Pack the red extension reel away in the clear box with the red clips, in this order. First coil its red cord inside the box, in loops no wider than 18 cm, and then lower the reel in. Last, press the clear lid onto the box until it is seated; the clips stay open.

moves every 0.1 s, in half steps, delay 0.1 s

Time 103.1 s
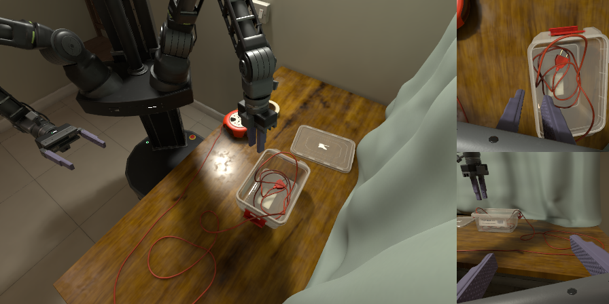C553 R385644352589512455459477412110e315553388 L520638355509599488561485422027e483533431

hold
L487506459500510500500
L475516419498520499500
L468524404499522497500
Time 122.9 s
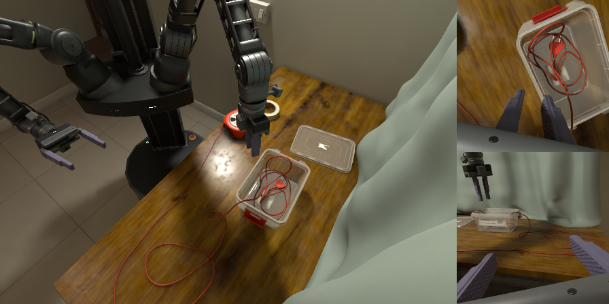C553 R385644352589512455459477412110e315553388 L517639351508599489525487404027e483533430

L470510471507594492500
L470508471507594492500
L470508471507594492500
L469510472505594491500
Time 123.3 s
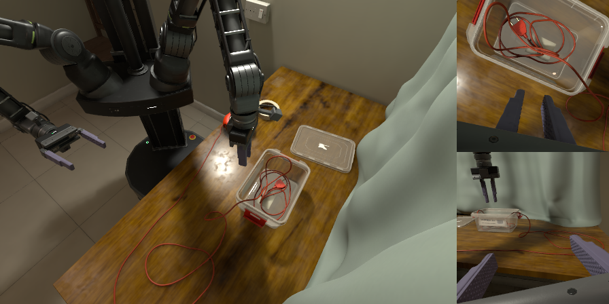C553 R385644352589512455459477412110e315553388 L510641344506599490456494411027e484535425

L470508471505592491500
L470510471505592491500
L469512468505594493500e512520477
L465514467505594493500
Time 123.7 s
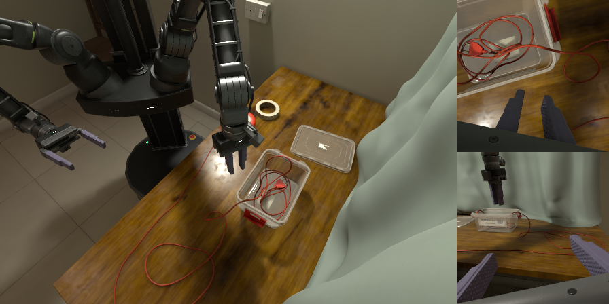C553 R385644352589512455459477412110e315553388 L502644336505599490405502470027e485539418

L463518466505592491500
L464522464503594491500
L466528465503594492500
L469532468504588495500
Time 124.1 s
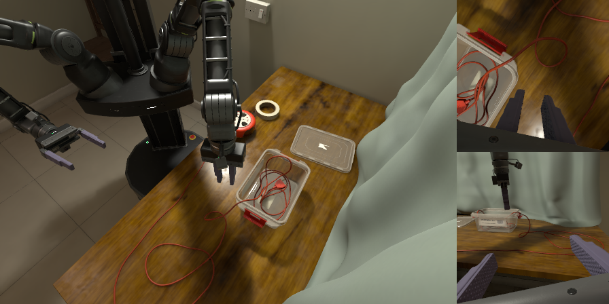C553 R385644352589512455459477412110e315553388 L495649328504599490409508540027e487545411

L471538473505564498500
L471548475508540501500
L464570469510528501500
L460590463508524501500
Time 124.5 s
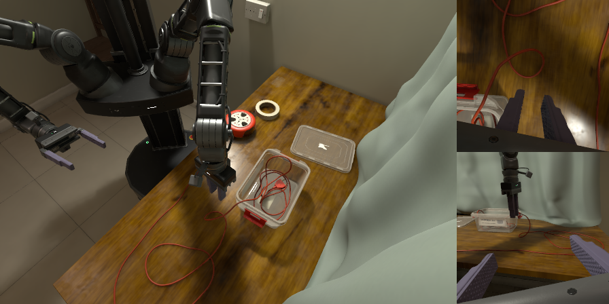C553 R385644352589512455459477412110e315553388 L489659323502600495428505569027e487551404

L467592472506520502500
L479582482504514501500
L490566492502506501500
L498550499500502500472
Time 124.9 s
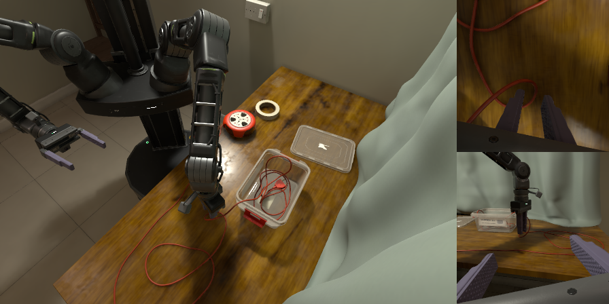C553 R385644352589512455459477412110e315552388 L482679317500600501438499579027e485569390

L501526503
L501508503
hold
hold
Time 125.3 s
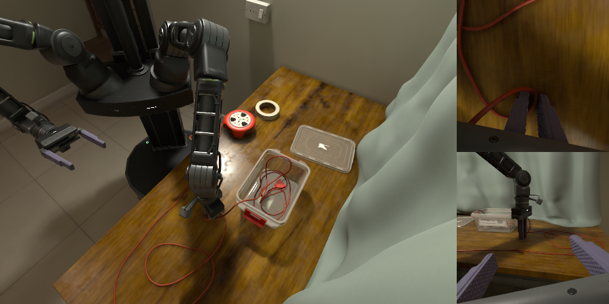C553 R385644352589512455459477412110e315552388 L483683317500600500439500579011e485570389

hold
hold
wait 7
L501464503496464499500
L503430503492430499500
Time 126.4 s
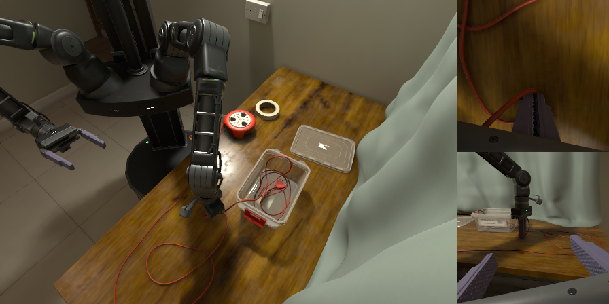C553 R385644351589512455459477412110e315553388 L483683317500600500436500577004e485568390

L503414503489420501500
L505418504490418503500
L505420504490418503500
L505422504490418505500
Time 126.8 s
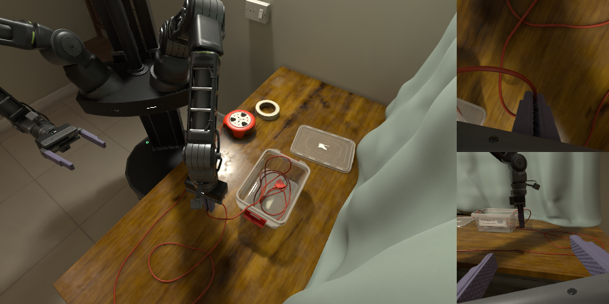C553 R385644352589512455459477412110e315553388 L484667317502600493406504533004e482557396

L505424504491418507500e490458535
L509426505490418509500
L511428506487420513500
L510428508487420514500
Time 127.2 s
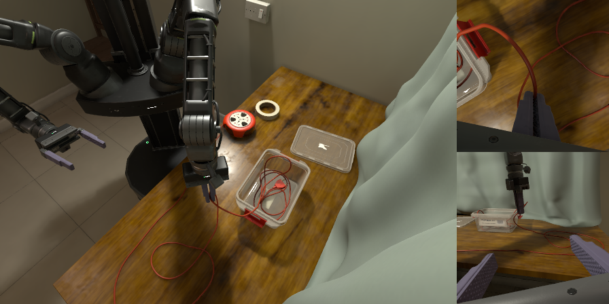C553 R385644351589512455459477412110e315553388 L485648318503599485407497463004e479544406

L512430508486420516500
L514432509487422519500
L516434508486422521500
L516434508488422523500
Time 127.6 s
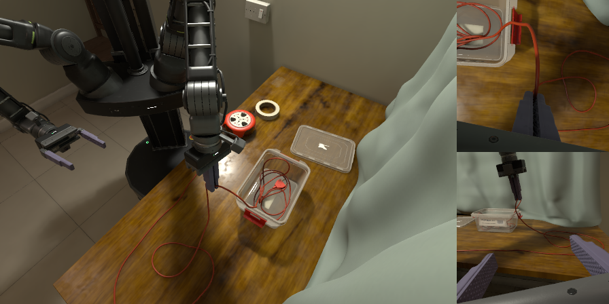C553 R385644352589512455459477412110e315553388 L488635319502597477439483422004e478538413

L521434505487422525500
L527434503487426525500
L536442493485446526500
L544450483481472525500
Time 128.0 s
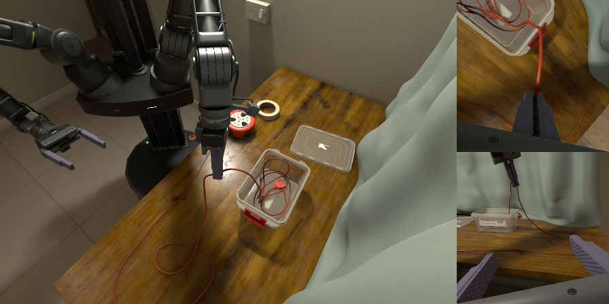C553 R385644352589512455459477412110e315553388 L493619320499594467502467406004e478533423

L559458472474504521500
L570466463468528514500
L583478463464538507500
L588490467466540501500
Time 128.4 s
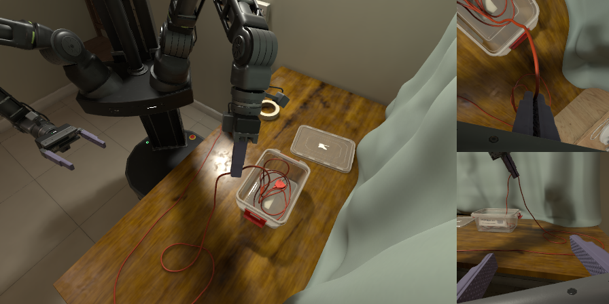C553 R385644352589512455459477412110e315553388 L505611314486587452505452412004e484536424

L593510481475540485500
L595530495486542468500
L595542505490542461500
L593548513492540461500
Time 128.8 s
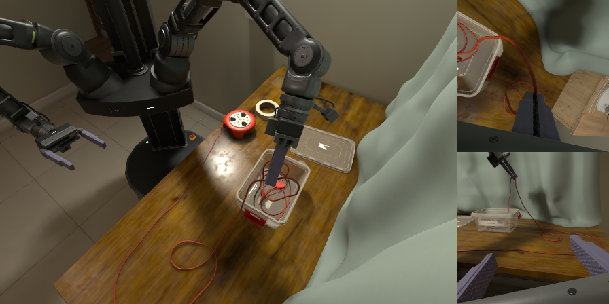C553 R386644352589512455459477412110e315553388 L527615309478580444467440427004e496548416

L586552526493526477500
L578552538496506494500
L565552550497486514500
L551554562503472528500
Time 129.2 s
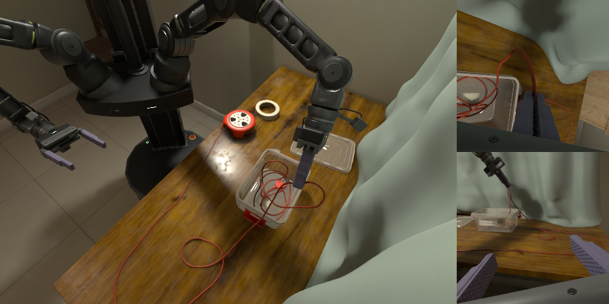C553 R386644352589512455459477412110e315553388 L544625314481580444449443436004e502555415

L530558574512464532500
L514560581520462528500
L494566591528462522500
L480572595536462517500
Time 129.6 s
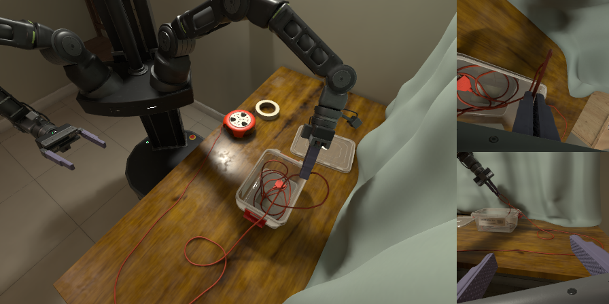C553 R386644352589512455459477412110e315553388 L552638329477580444480440422004e507557420

L470570581546462507500
L467566565556464498500
L460568541551464501500
L452574522539460505500
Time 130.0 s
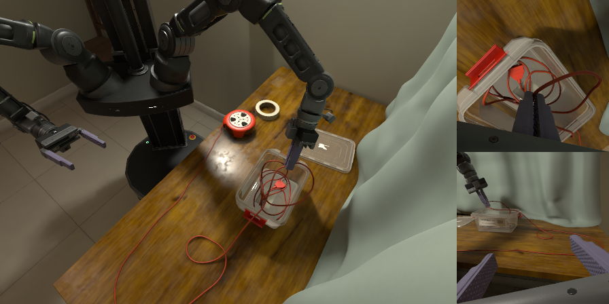C553 R386644352589512455459477412110e315553388 L547654347484593467509468406004e501551419

L453572503528448510500
L457562485519434511500
L462554474515424512500
L469546472514424509540
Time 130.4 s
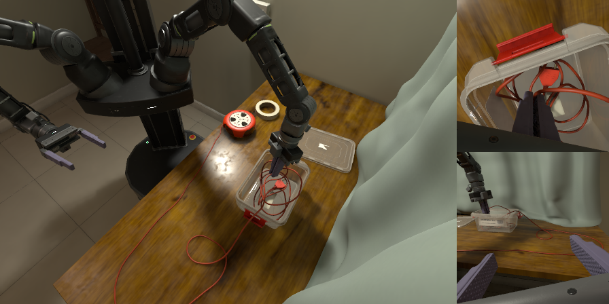C553 R386644352589512455459477412110e315553388 L536671347486598485554494416004e496557406

L488524481507452505540
L503506491502484501540
L513498494500498500540
L514498490498502499539
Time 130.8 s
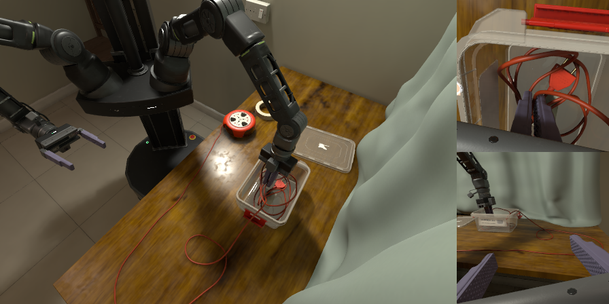C553 R386644352589512455459477412110e315553388 L534676343488598486576500435015e495560402

L508498494
L504492501500500500500
L506458506
L509422511
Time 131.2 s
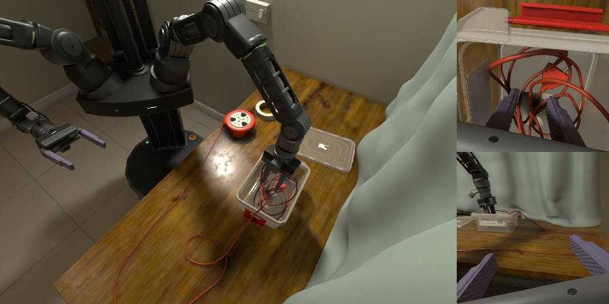C553 R386644352589512455459477412110e315553388 L536676342488598486576500435046e495561401

L509406516
L507408517500502500478
L493418519501504496500
L474428525501508490500
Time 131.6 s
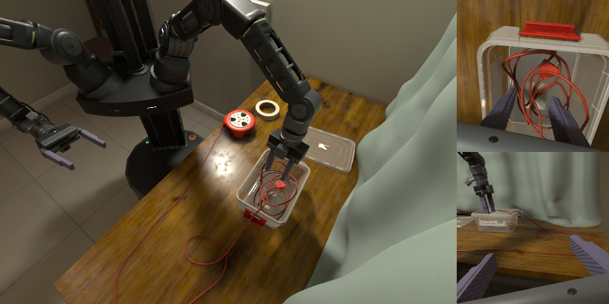C553 R386644352589512455459477412110e315553388 L538655345488598485575499434049e491549409

L455438531502514482500
L439446536503518478500
L430452537504520476500
L435456535503520478500
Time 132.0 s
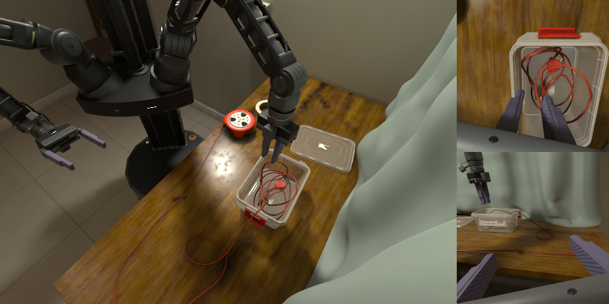C553 R385644352589512455459477412110e315553388 L527642352501599487567490426027e481534423

L459474522503514486500
L486492510
hold
L499500502502500501500
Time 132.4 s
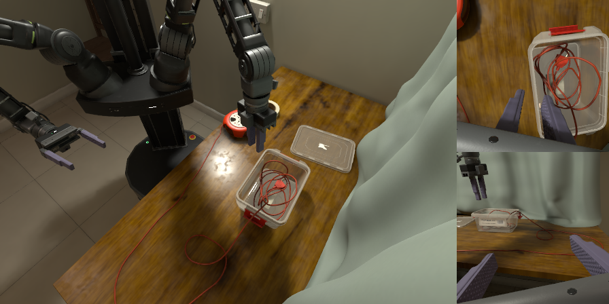C553 R385644351589512455459477412110e315553388 L520638355508599488560485421027e479531430

L495500496502502501512
L477504462501518498500
L458510426501536496500
L447514410501544496500
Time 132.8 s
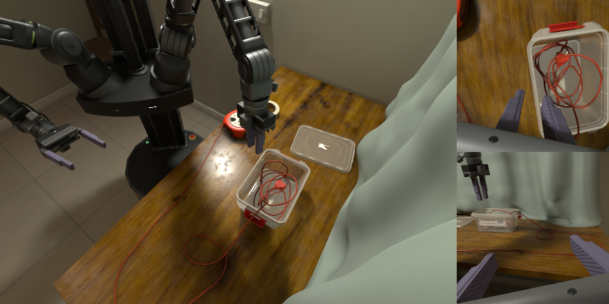C553 R386644352589512455459477412110e315553388 L517639349508599488552486416027e477533423

L447514410499546496500
L448514412499546496500
L447514410499546497500
L447514410499546497500
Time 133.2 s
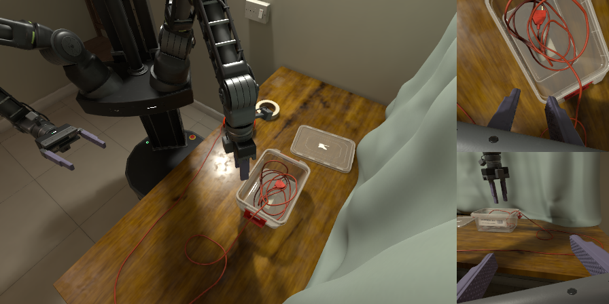C553 R385644352589512455459477412110e315553388 L505642329507599487519486403039e474540408

L449514410498544495500
L449516410498544495500
L450520413496544492500
L455530417494540485500
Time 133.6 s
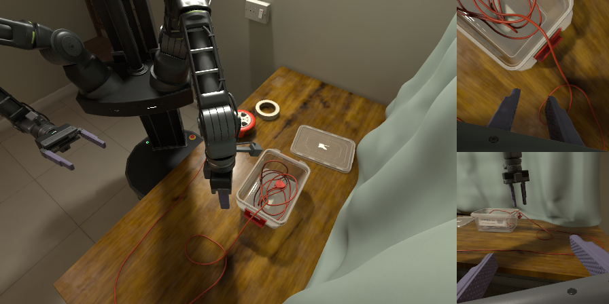C553 R385644352589512455459477412110e315552388 L495645311505599485489486402039e472548398

L459540418493534477500
L464552422492528468500
L468562428491524459500
L470570426490522456500
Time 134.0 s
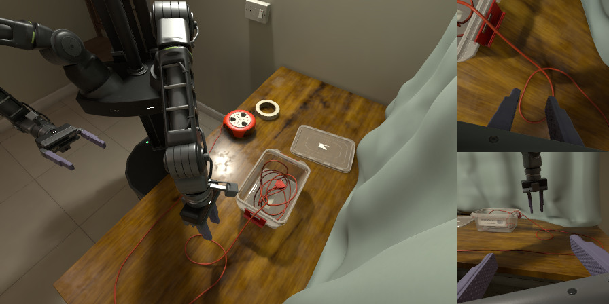C553 R385644351589512455459477412110e315552388 L485657291520596479459489410039e459564383

L470574428492520457500
L477574445493516464500
L487570464494512475500
L496558482494506485500
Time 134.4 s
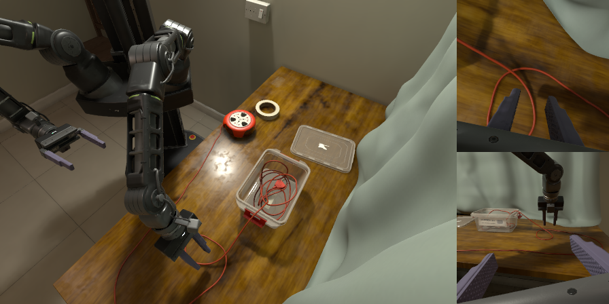C553 R385644351589512455459477412110e315552388 L479673278542586472445499416039e446585376

L501546496496502494460
L504524501
L504506501
hold
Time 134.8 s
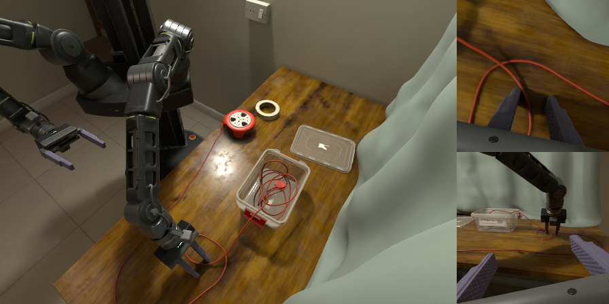C553 R385644352589512455459477412110e315552388 L478682276545584469443500418039e445590375

hold
hold
hold
hold
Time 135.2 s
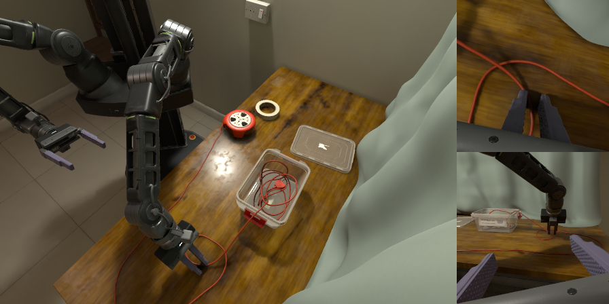C553 R385644352589512455459477412110e315553388 L479682276545584469443500418014e445590375

hold
hold
hold
hold
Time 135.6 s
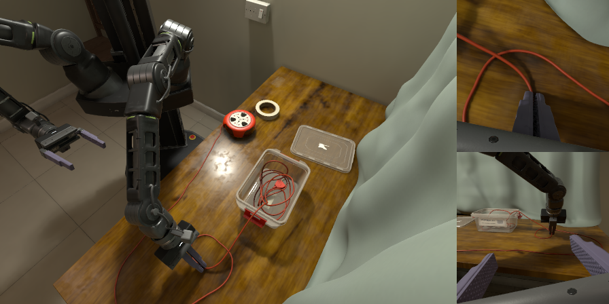C553 R385644352589512455459477412110e315553388 L479682276545584469443500418003e445590375

hold
hold
hold
hold
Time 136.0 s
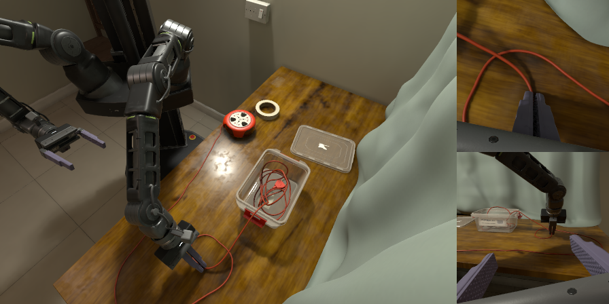C553 R385644352589512455459477412110e315553388 L479682276545584469443500418003e445590375

hold
hold
L503500503
hold
